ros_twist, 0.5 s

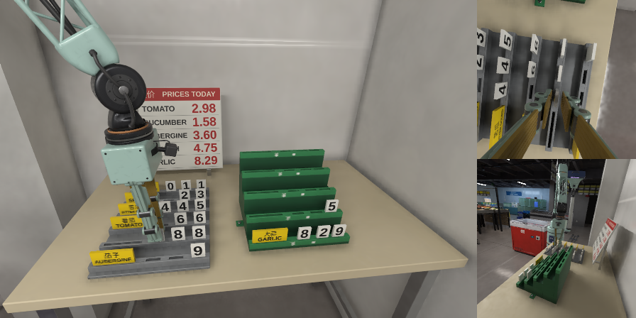R 637 259 55, 7 0 -100, 0 -100 0, 22. Base. Camera 783 -219 456, 11 90 -41, 99 -12 1

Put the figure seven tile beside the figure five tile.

twist: {linear: {x: -0.001, y: 0.000, z: -0.002}, angular: {x: 0.00, y: 0.00, z: 0.00}}
gripper: {position: 0.000}
cmd_vel: {linear: {x: 0.000, y: 0.000}, angular: {z: 0.000}}
